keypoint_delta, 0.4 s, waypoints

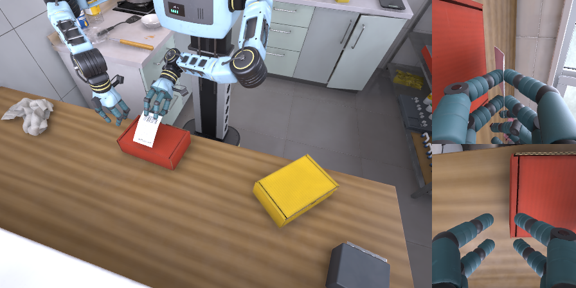R -352 593 579, -1 100 0, 93 0 -38, 23, tips 19 -20 131, 19 20 131, -19 20 131, -19 -20 131. L -216 568 571, -34 43 -84, -16 -91 -39, 0, tips 19 5 131, 19 -6 130, -19 -6 130, -19 6 130. Base. Camera 730, 1 79 62, 100 -1 0

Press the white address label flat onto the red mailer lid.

R497501501496499502504499498t500500501i500500500m500500500r500500500 L497500501500500500500500500t500493497i500510495m500509496r500488494 B500500500
